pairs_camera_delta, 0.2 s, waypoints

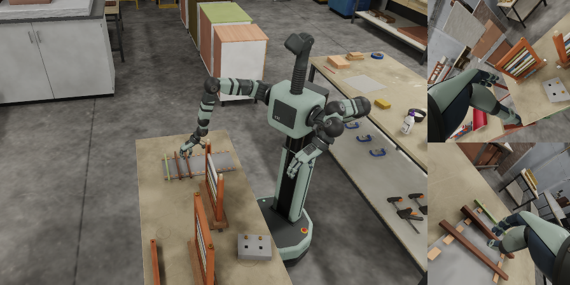R -167 88 2053, -4 80 60, -98 8 -18, 16, tips 12 25 105, 19 53 106, 6 54 106, -8 34 55. L 325 102 1269, -1 79 61, 92 -23 32, 81, tips 13 10 103, 18 -89 104, 3 -89 105, -11 -90 102. Base. Camera 1422, 2 -79 -61

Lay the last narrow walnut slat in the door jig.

R: position x=+5 y=+11 z=+41 rotation rx=+0.0 ry=-1.0 rz=-0.4 grip=+1 thumb thumb_x=+0 thumb_y=-1 thumb_z=+0 index index_x=+0 index_y=-1 index_z=+0 middle middle_x=+0 middle_y=-1 middle_z=+0 ring ring_x=+0 ring_y=+0 ring_z=+0 | L: position x=+0 y=+0 z=+0 | base forward=+0 left=+0 turn_left=+0.0
